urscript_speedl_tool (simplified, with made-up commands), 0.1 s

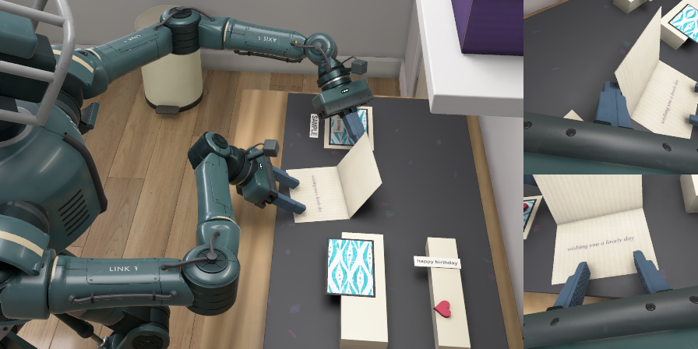R 57 1014 1001, 76 64 11, 14 0 -99, 60. L 193 973 1109, 37 60 -71, -88 0 -47, 0. Base. Camera 1898, -1 69 72, 100 1 0

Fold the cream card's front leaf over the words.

right: speedl(in_tool([0.000, 0.000, 0.000, 0.00, 0.00, 0.00]), a=5)
right: rq_move(117)
left: speedl(in_tool([0.007, 0.133, -0.060, 0.00, 0.00, 0.00]), a=5)
left: rq_move(255)
set_base([0.000, 0.000, 0.00])
